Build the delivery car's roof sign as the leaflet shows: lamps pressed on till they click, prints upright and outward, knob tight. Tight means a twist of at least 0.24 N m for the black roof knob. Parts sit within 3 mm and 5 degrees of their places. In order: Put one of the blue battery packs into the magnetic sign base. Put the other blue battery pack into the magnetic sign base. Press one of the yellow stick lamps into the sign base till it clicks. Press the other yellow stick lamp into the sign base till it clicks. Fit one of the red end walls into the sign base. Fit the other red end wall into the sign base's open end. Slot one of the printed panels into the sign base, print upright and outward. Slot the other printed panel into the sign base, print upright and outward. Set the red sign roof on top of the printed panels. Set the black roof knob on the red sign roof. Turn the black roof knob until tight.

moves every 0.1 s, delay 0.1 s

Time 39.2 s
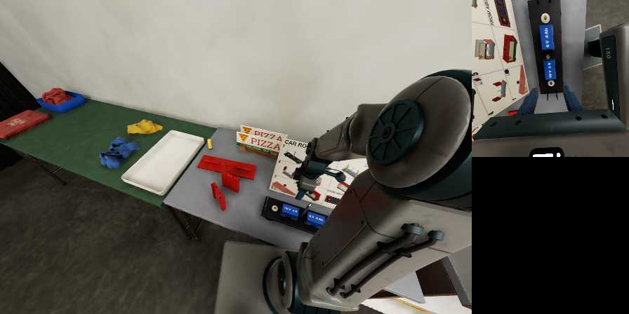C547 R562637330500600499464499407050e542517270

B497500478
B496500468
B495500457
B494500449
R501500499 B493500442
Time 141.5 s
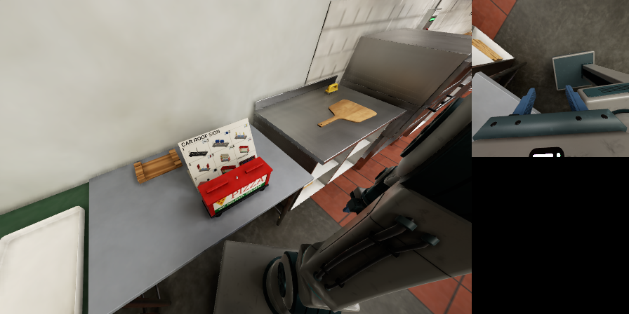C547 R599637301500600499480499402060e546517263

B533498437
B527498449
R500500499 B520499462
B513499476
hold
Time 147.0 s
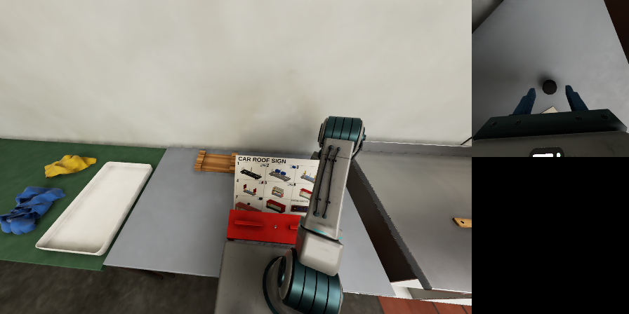C547 R615681388500600500581500441060e571566334

hold
hold
R494500508500495500492
R487500517500489500500
R476502531500482500500
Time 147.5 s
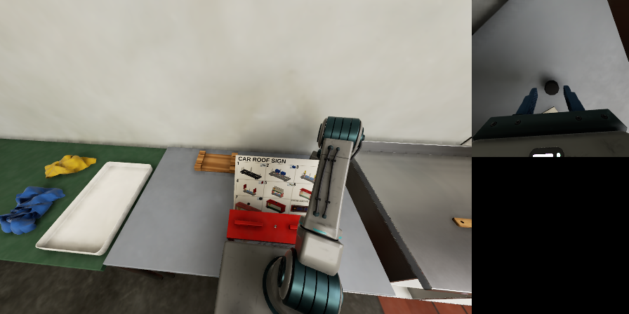C547 R613681390500600500584500445052e571567335

R468503541500475500500
R465503546500472500500
R468503543500473500500
R478503530500478500500
R490503513501484500500
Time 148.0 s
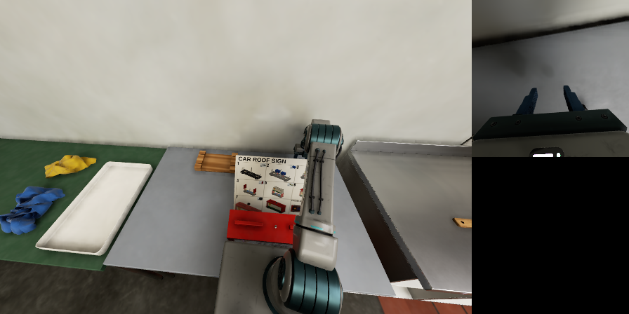C547 R597682411500600499599500488052e566577342

R505503491501491500500
R519502473500496500500
R530502460500499500500
R534503453
R531503455
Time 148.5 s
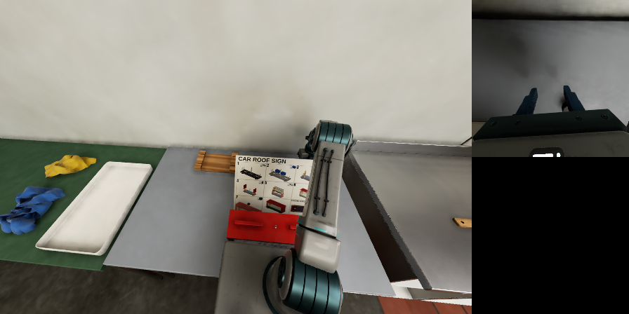C547 R607684398500600500600500500052e572571337

R524502464
R514501478e506492493
R505501490
R500507497
R500513499
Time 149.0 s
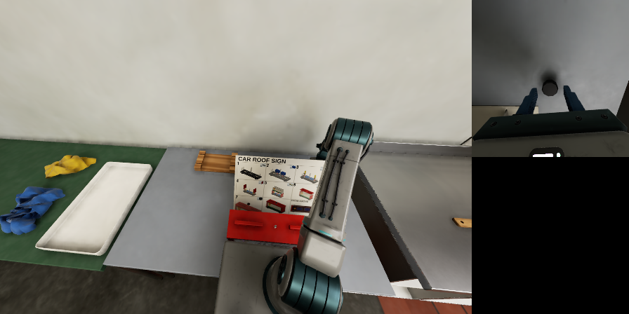C547 R614685387500600500600500500052e576567333

R500514500
R500512500500500500460
R499507500500500500460
R500503500500500500467
hold
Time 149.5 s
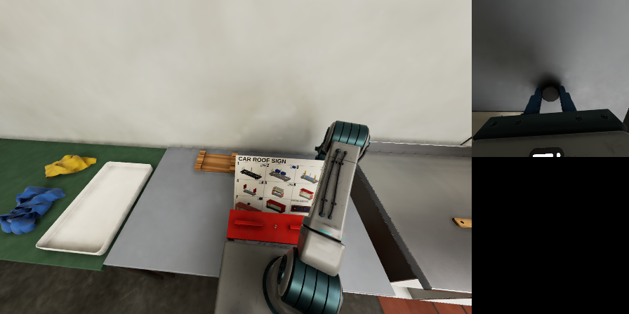C547 R614690387500600500600500500033e577571335

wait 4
R500493500500498500500
R500481500500495500500
R500462500500487500500
R500448499500479500500
R500441499500475500500
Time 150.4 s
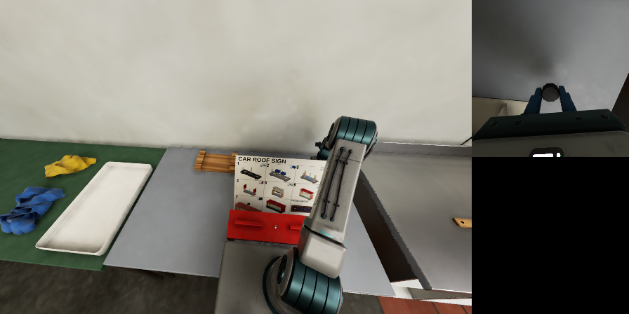C547 R614676387500600500598500519033e576561329

R500439500500474500500
R500438500500473500500
R500437499500473500500
R497438497499471500500
R492440494499470500500
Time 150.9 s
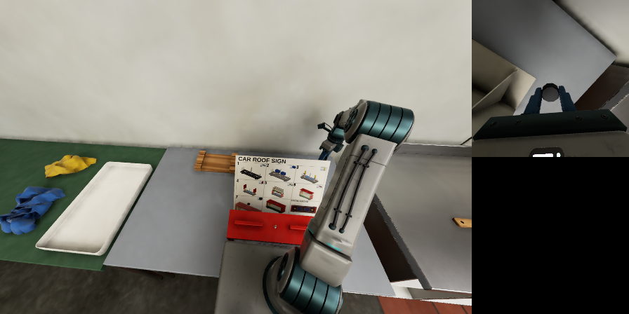C547 R613646386500600500580500560033e575548319

R483445487500467500500
R473451479500464500500
R463464471500464500500
R456477466500466500500
R452489463499469500500
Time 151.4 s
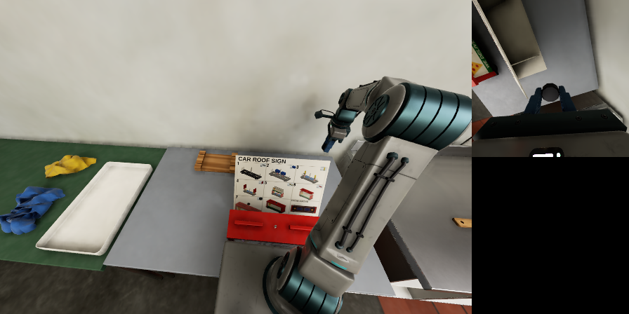C547 R597620374501600501522499597033e565529297

R451496462499472500500
R451500462499473501500
R451501461499473501500
R451501461500473501500
R450501461500473500500
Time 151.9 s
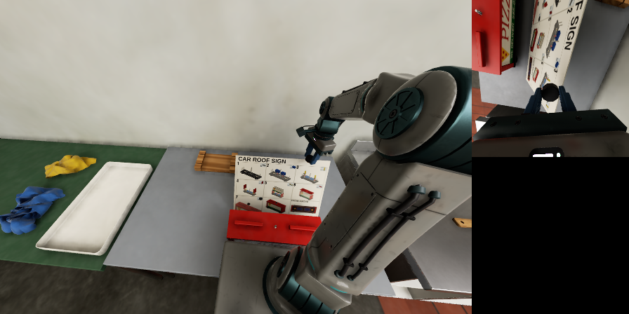C547 R573619356500600500476500597033e553521282

R451503462499473500500
R452507463499473500500
R455515465499474501500
R460520468500475501500
R470519477500481501500
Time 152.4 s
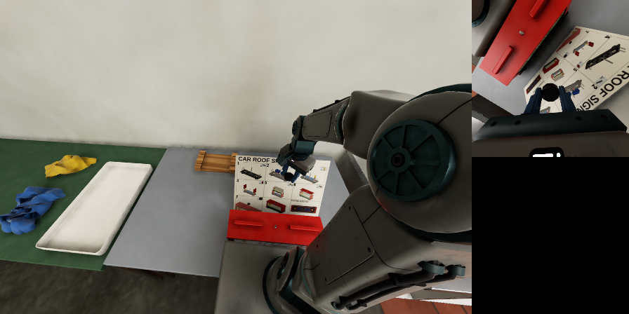C547 R546625335500600500429500570033e537516262

R481514485500488500500
R492507493499494500500
R498502498
hold
hold
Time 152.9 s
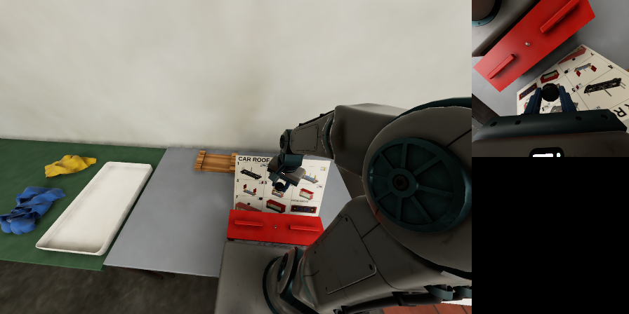C547 R541628331500600499421500561033e536516261

B499500500
B490500500
B475500500
R500499498501500500500 B460500500
B452500500
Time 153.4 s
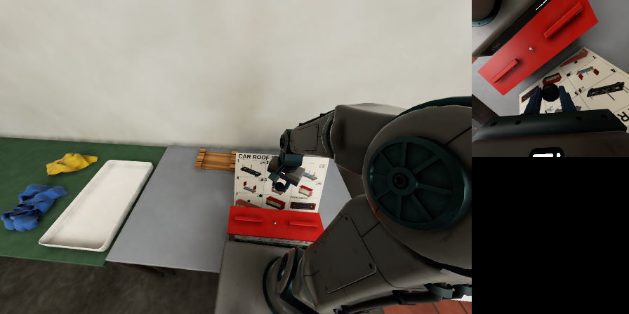C547 R541629330500600499421501561033e536516262

B452500500
R500500500 B459500500
B473500500
hold
hold
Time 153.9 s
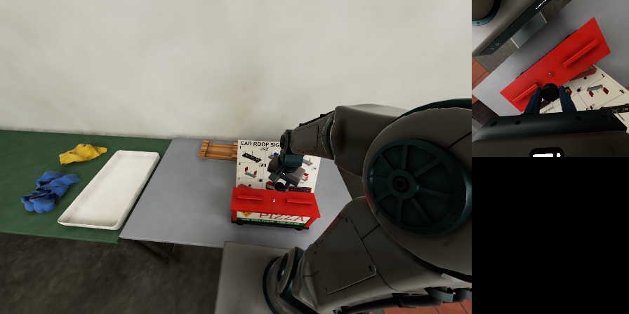C547 R541628331500600501421500561033e536516262

hold
hold
hold
hold
R500507501
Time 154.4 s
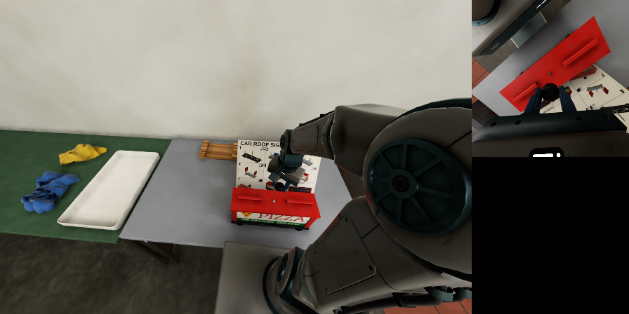C547 R541628331500600500421500561033e536516260

R500514501
R501518502
R501516502500499500500
R500509501
R500503500
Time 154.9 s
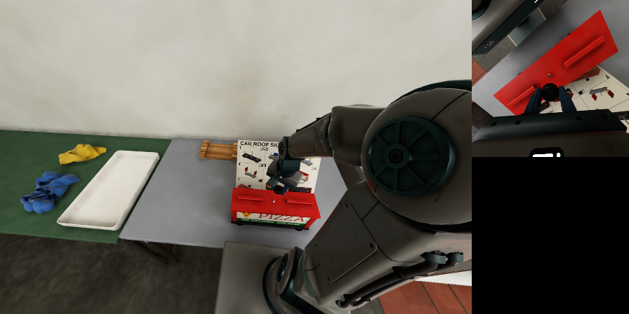C547 R541636331500600500420500561033e539517266

hold
hold
R498504496
R496510492
R496515493
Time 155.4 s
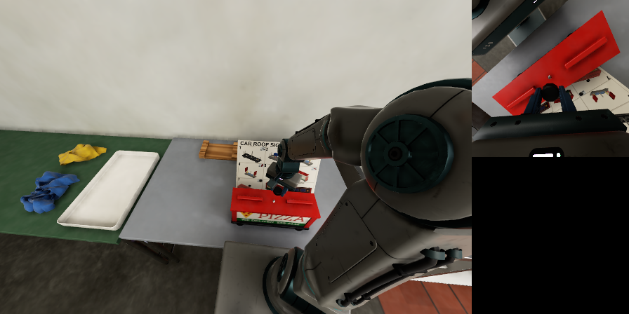C547 R540637330500600500420500561033e539517267

R498518497
R500518500
R500515500
R500509499
hold
